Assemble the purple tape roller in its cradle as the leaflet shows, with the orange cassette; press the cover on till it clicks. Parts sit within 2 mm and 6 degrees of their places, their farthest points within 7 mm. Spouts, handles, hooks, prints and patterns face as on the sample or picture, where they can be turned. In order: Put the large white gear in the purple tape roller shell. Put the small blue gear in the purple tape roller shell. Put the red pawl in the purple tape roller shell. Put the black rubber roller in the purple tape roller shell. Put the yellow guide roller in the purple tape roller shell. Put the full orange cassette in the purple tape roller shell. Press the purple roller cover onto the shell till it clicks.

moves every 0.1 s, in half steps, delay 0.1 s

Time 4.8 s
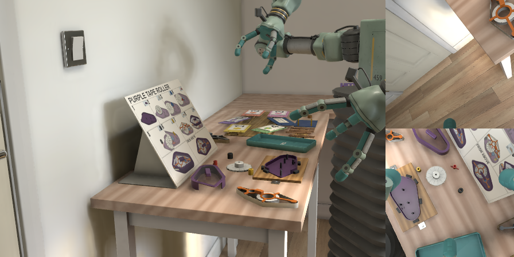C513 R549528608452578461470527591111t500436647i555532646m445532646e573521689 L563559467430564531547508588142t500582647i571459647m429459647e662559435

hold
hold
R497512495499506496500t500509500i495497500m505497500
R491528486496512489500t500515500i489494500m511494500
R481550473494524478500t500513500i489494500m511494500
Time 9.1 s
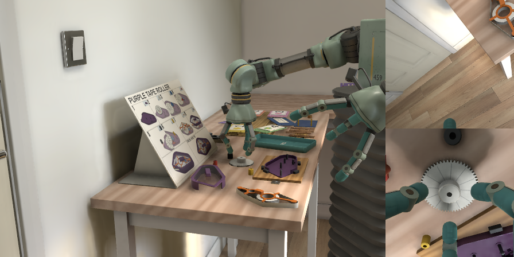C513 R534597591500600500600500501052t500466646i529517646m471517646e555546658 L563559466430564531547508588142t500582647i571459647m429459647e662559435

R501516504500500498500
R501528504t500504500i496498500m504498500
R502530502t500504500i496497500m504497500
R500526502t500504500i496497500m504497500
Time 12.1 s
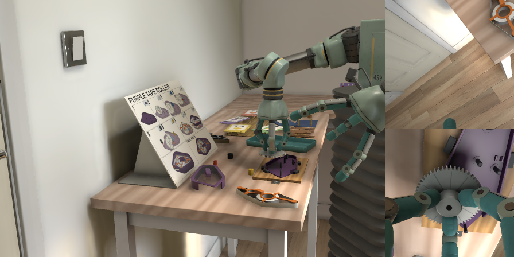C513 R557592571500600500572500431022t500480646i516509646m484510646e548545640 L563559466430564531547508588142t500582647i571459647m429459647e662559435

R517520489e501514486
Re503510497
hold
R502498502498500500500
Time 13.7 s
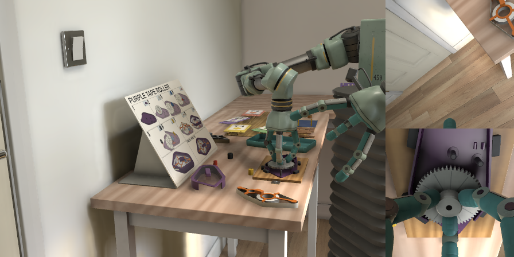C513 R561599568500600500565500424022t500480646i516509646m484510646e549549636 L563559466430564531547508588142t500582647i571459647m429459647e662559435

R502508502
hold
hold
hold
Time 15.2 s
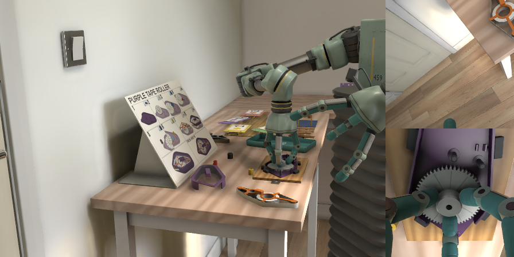C513 R561600568500600500565500424027t500478646i518510646m482511646e549550637 L563559466430564531547508588142t500582647i571459647m429459647e662559435

R478452557500510500500i504502500m497502500
R465464587500514500500m497501501
R454480609500520500500t500498500m497501501
R452490619500522500500
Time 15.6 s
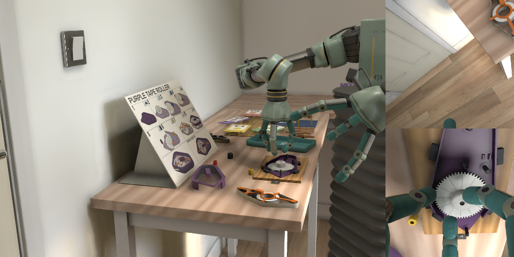C513 R558592576500600500562500421034t500475646i522512646m479513646e549544645 L563559466430564532547508588142t500582647i571459647m429459647e662559435

R451496622500524500500i501501500
R451498622500524500500
R450498620500526500500
R452498621502528500500
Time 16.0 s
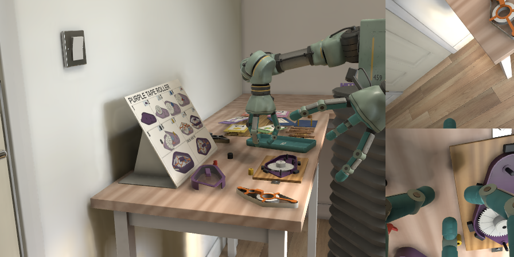C513 R549591596500600499550499413037t500473646i523513646m477513646e557541666 L563559466430564531547508588142t500582647i571459647m429459647e662559435

R449498622502528500500
R449498622500528500500
R448498620500530500500
R446498619500530502500
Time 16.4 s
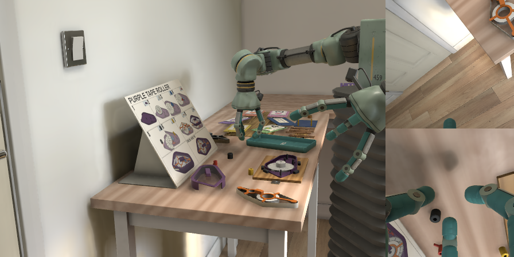C513 R539591617500600500535500406037t500473646i523513646m477513646e568537682 L563559466430564531547508588142t500582647i571459647m429459647e662559435

R442498616502530502500
R438498616502530502500
R433496610502528500500
R430498608500528500500
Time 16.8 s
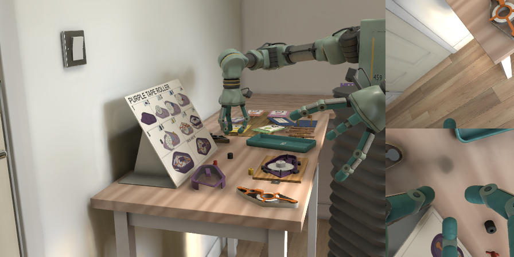C513 R529592638500600500517500402037t500473646i523513646m477513646e576533691 L563559466430564531547508588142t500582647i571459647m429459647e662559435

R421498600500526500500
R412498594500526500500
R402498583502524502500
R399500572502522502500
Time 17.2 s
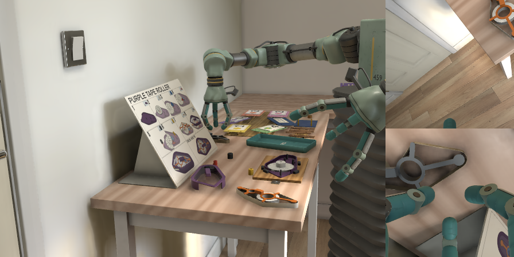C513 R515592656501600499501499400037t500473646i523513646m477513646e576532691 L563559466430564531547508588142t500582647i571459647m429459647e662559435

R408514558502518502500
R425528545502516500500
R453538527
R477536513
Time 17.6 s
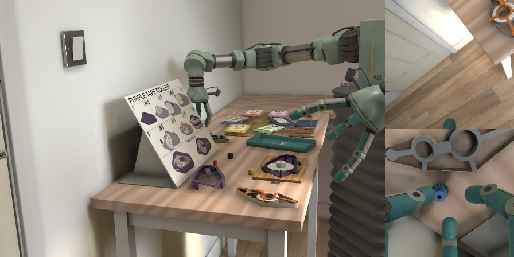C513 R499594667501600499489499401037t500473646i523513646m477513646e568534682 L563559466430564531547508588142t500582647i571459647m429459647e662559435

R495522503
hold
R502500498
hold
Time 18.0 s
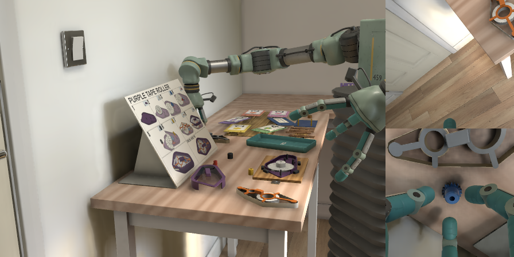C513 R496599669501600500487500401037t500473646i523513646m477513646e565536679 L563559467430564531547508588142t500582647i571459647m429459647e662559435

hold
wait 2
R503496497
hold
hold
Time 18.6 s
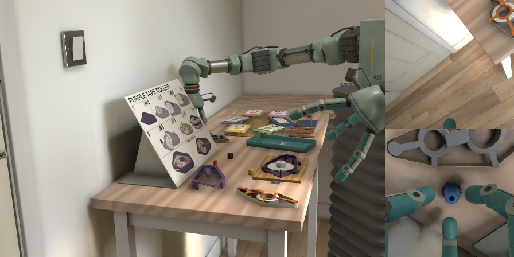C513 R495599669500600500487500401037t500473646i523513646m477513646e565536679 L563559466430564531547508588142t500582647i571459647m429459647e662559435

R504496499
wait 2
R502496500
R502504498t500504500i496498500m504498500
R502516498
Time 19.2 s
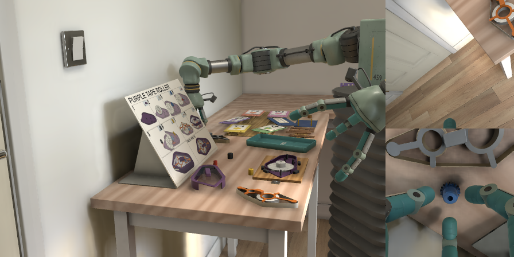C513 R496599668500600500487500401037t500473646i523513646m477513646e565536679 L563559466430564531547508588142t500582647i571459647m429459647e662559435

R503524497m504498500
R502522498t500504500i496498500m504498500
R504514499i496498500m504498500
Rt500503500m504498500
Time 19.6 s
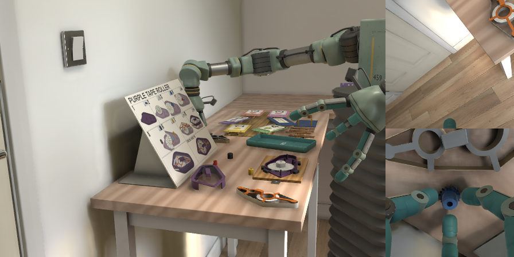C513 R496603668500600500487500401028t500478646i519511646m481511647e565538679 L563559466430564531547508588142t500582647i571459647m429459647e662559435

Rt500504500i496498500m504497500
Ri496498500m504497500
Rt500504501i496498500m504497500
Rt500504501i496498500m504498500
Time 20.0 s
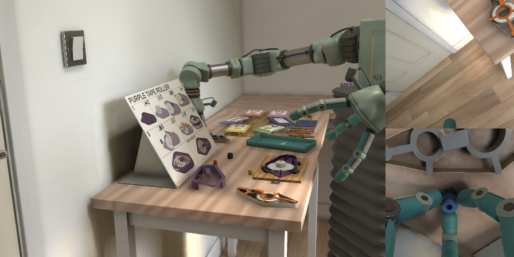C513 R496604668500600500487500401018t500482646i515509646m486508647e566538679 L563559466430564531547508588142t500582647i571459647m429459647e662559435

Rt500499500i496497500m501500500
Rt500503498i496497498m505497497
Rt500508496i490494494m511493494
Rt500512494i487493491m515492491
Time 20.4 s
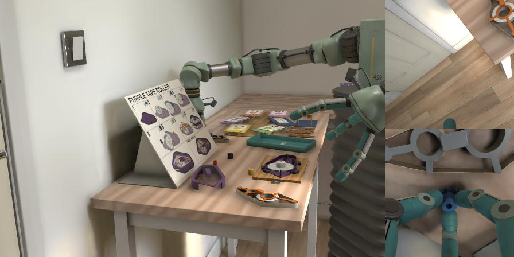C513 R496604668500600500487500401015t500483647i513507647m487507647e566538679 L563559466430564531547508588142t500582647i571459647m429459647e662559435

Rt500509496i490494494m511494494
Rm511494494
hold
hold
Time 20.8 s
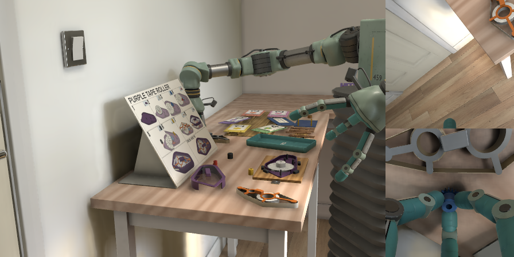C513 R496604668500600500487500401013t500484646i512507646m488506646e566538679 L563559466430564531547508588142t500582647i571459647m429459647e662559435

R502486498
R502470498t500509496i489493494m512493493
R510446494
R521428486
R551436464500494502500t500510495
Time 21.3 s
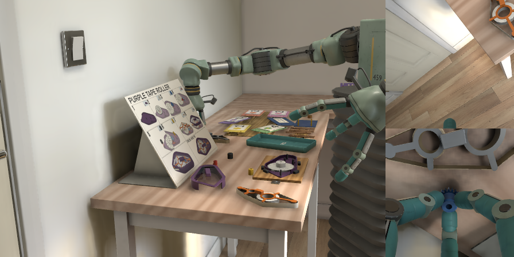C513 R496600668500600500487500401013t500484646i512507646m488506646e566536680 L563559466430564531547508588142t500582647i571459647m429459647e662559435

R578454443500484500500i488493493m513492492
R596478424500472500500t500511495i487492493m514492492
R600488415500464500500t500512494i486491491m515491490
R598496406498456500500m515491491
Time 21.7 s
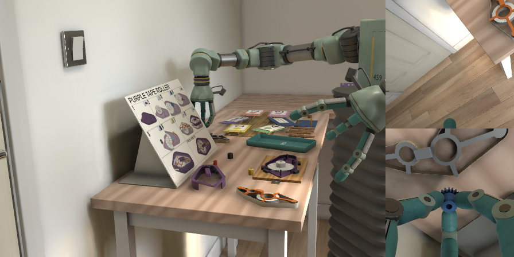C513 R507591660499600500495500400013t500485646i512507646m488506646e572533687 L563559467430564531547508588142t500582647i571459647m429459647e662559435

R593498401498452498500
R588498396498448498500
R584498395500446498500
R582498393500444498500
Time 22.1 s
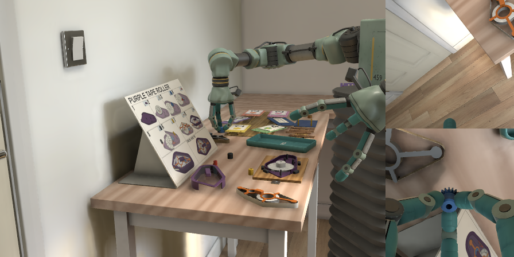C513 R523591643499600500523500403012t500485646i512507646m488506646e576533690 L563559466430564531547508588142t500582647i571459647m429459647e662559435

R578498392500442500500
R577498390498442500500
R577498390498442500500
R575496389498444498500
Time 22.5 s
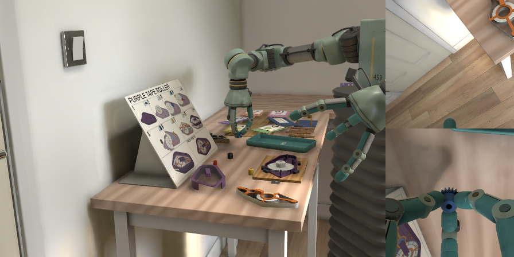C513 R537591624499600500554501416012t500485646i512507646m488506646e571535685 L563559466430564531547508588142t500582647i571459647m429459647e662559435

R575496391500444498500
R575496391500446498500
R575498391500448500500e437512405
R575498389498452500500
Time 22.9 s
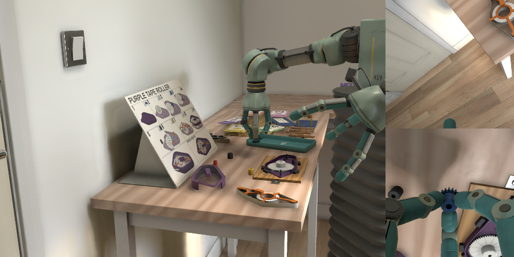C513 R550591605500600501579500439012t500485646i512507646m488506646e561538673 L563559466430564531547508588142t500582647i571459647m429459647e662559435

R572498393498456500500
R565504406498464500500
R554512422500472500500
R537520451
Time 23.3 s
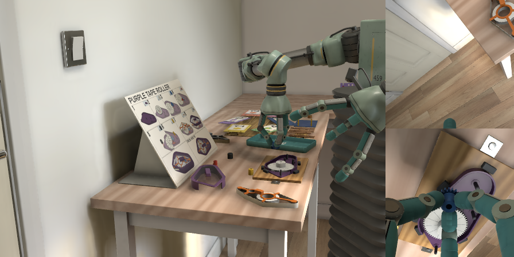C513 R562591586500600500593500463012t500485646i512507646m488506646e551541654 L563559466430564531547508588142t500582647i571459647m429459647e662559435

R520522474
R508516493498498500500
hold
R502500502
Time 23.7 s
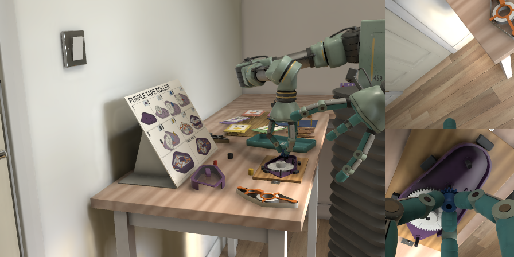C513 R567595579500600500595500469012t500485646i512507646m488506646e549544646 L563559466430564531547508588142t500582647i571459647m429459647e662559435

hold
hold
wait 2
R499500504
hold
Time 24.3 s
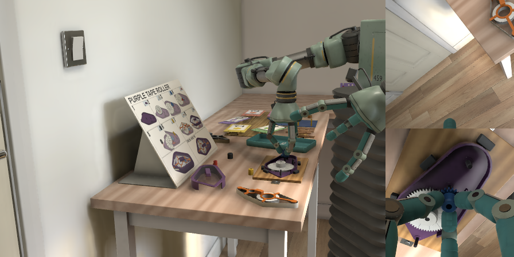C513 R567595579500600500595500470012t500485646i512507646m488506646e549544646 L563559466430564531547508588142t500582647i571459647m429459647e662559435

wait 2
R502498502
R501500504i487490492m514492492
R501504504
R501508504
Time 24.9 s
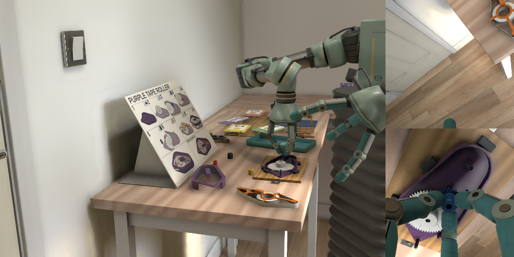C513 R566596579500600500595500470012t500484646i512507646m488506646e549544647 L563559466430564531547508588142t500582647i571459647m429459647e662559435

R501510504
R502512502
R502512502
R502512502
